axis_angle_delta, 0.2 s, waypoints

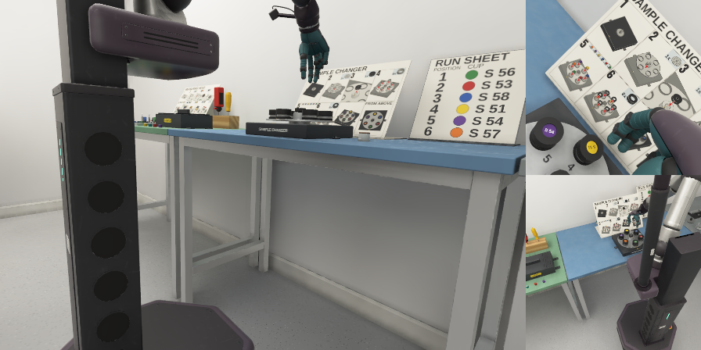R 506 -15 1007, 1 0 -100, 92 39 1, 68, tips 15 5 124, 24 88 125, 7 88 125, -10 40 62, -21 39 57. Base. Camera -217 -698 861, 62 77 -17, 78 -62 3

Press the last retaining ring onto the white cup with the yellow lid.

position: -4.6 -1.6 3.4; rotation: 0.11 0.31 0.94 1.6; thumb: 0.0 0.0 0.0; index: 0.0 0.0 0.0; middle: 0.0 0.0 0.0; ring: 0.0 0.0 0.2; little: 0.0 0.0 0.1
base: 0.0 0.0 0.0
